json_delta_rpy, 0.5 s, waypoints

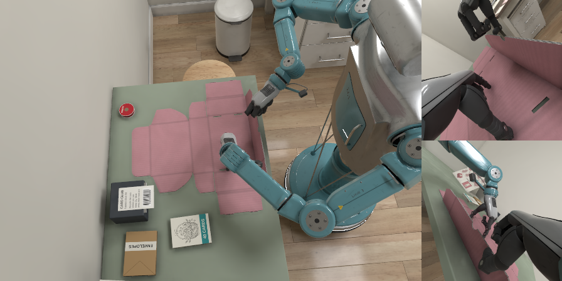R 451 -53 70, 36 24 -90, 75 50 44, 4, tips 16 20 106, 20 33 77, 6 44 74. L 555 48 14, 15 -2 -99, -1 100 -2, 69, tips 16 12 122, 16 -101 125, 6 -44 75. Base. Camera 603 563 1143, 0 -45 -89, -100 8 -4

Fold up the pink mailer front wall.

{"right": {"position": {"x": 8.7, "y": -21.1, "z": 22.0}, "rotation": {"roll": -8.0, "pitch": 5.0, "yaw": 16.6}, "thumb": {"thumb_x": -0.6, "thumb_y": -0.4, "thumb_z": -0.3}, "index": {"index_x": -0.3, "index_y": 0.5, "index_z": 0.6}, "middle": {"middle_x": 0.5, "middle_y": 0.0, "middle_z": 0.0}}, "left": {"position": {"x": -2.7, "y": 2.4, "z": -15.4}, "rotation": {"roll": 0.7, "pitch": 0.9, "yaw": -0.2}, "grip": 0.56, "thumb": {"thumb_x": 2.9, "thumb_y": -4.3, "thumb_z": 0.7}, "index": {"index_x": 3.0, "index_y": 11.0, "index_z": 2.6}, "middle": {"middle_x": 0.2, "middle_y": 0.2, "middle_z": 0.6}}, "base": {"forward": -0.1, "left": 0.0, "turn_left": 0.0}}
